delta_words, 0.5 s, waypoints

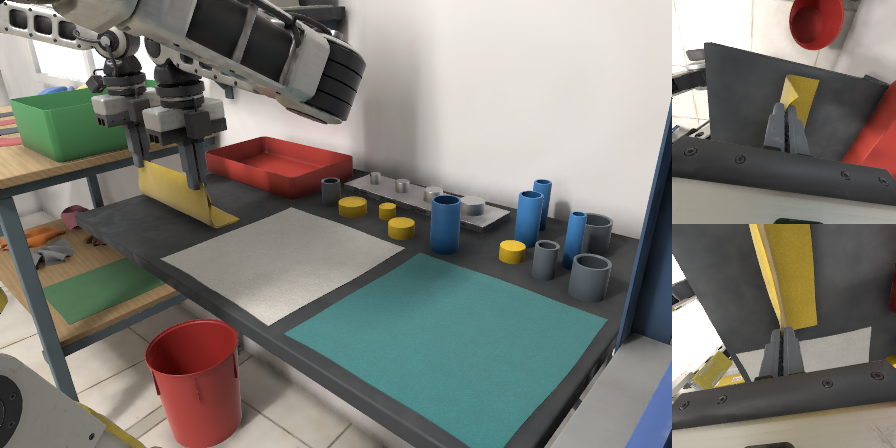R -233 256 762, 1 100 1, 70 -1 71, 2. L -368 255 895, 0 100 0, 70 0 71, 2. Base. Camera 335, -2 41 91, 100 4 0

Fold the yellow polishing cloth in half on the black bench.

R left 23 down 32 near 25 tipaway 1 tipright 1 close 2 L left 25 down 32 near 24 tipaway 1 tipright 1 close 2 B500500500
